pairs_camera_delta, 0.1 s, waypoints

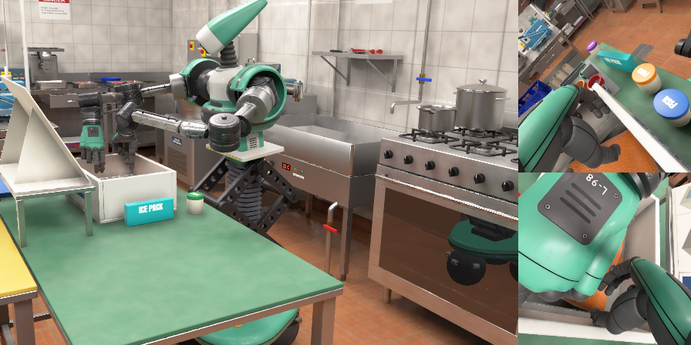R -537 -22 1841, -10 88 46, 30 47 -83, 28, tips 16 26 125, 24 69 126, 7 69 126, -10 40 66, -21 39 59. L -438 -31 1881, -4 95 31, 31 31 -90, 50, tips 15 -14 124, 23 -78 126, 6 -79 125, -10 -40 66, -21 -39 60. Base. Camera 548, 3 -97 -24

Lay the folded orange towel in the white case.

R: position x=-3 y=-2 z=+5 rotation rx=+0.0 ry=-0.3 rz=-0.3 grip=+8 thumb thumb_x=-3 thumb_y=-9 thumb_z=+0 index index_x=+0 index_y=+0 index_z=+0 middle middle_x=+0 middle_y=+0 middle_z=+0 ring ring_x=+0 ring_y=+0 ring_z=-1 little little_x=+0 little_y=-1 little_z=+0 | L: position x=+1 y=-1 z=+4 rotation rx=-0.2 ry=+0.2 rz=+0.1 grip=+1 thumb thumb_x=+0 thumb_y=+0 thumb_z=+0 index index_x=+2 index_y=-3 index_z=-1 middle middle_x=+1 middle_y=+0 middle_z=+0 ring ring_x=+0 ring_y=+0 ring_z=+0 little little_x=+1 little_y=+0 little_z=+0 | base forward=+0 left=+0 turn_left=+0.0
